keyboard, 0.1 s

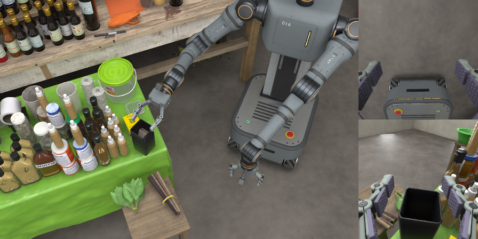R -172 1272 895, -52 17 -84, -85 -8 52, 75. L 244 1582 805, 0 100 0, -92 0 40, 106. Camera 2056, -2 81 58, 100 3 0

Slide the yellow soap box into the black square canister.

R> r1 w6 i4 q2
